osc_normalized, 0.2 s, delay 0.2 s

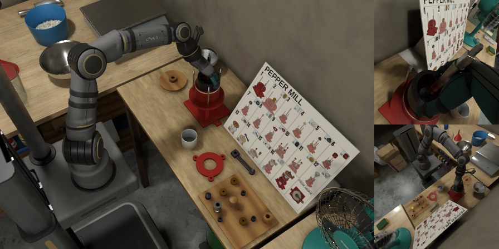R 554 53 188, 25 17 -95, 17 -98 -13, 70, tips 13 -1 104, 17 81 105, 3 82 105. Base. Camera -2 -683 1183, 31 49 -81, 84 -54 0

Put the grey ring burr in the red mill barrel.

[-0.004, 0.012, -0.018, -0.086, -0.015, 0.001, -0.37, 0.000, 0.000, 0.000, 0.000, 0.000, 0.000, 0.000, 0.000, 0.000, 0.000, 0.000, 0.000]
